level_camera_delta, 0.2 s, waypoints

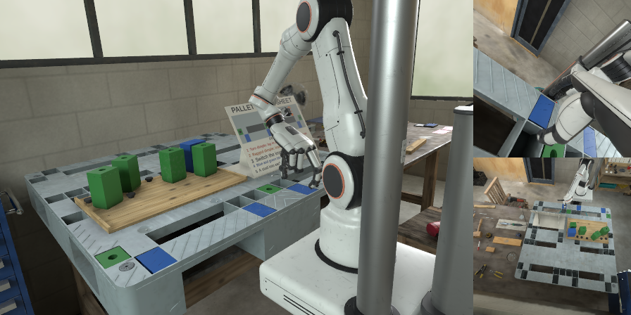R 187 376 1002, -1 100 0, 67 1 -74, 99, tips 21 6 177, 34 127 178, 9 127 178, -14 57 89, -31 55 82. Base. Camera 1396, -2 28 96, 100 6 0

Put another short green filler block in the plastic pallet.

R466475503501486499487t501512500i500495500m500494499r500501501l501501500 B500500500
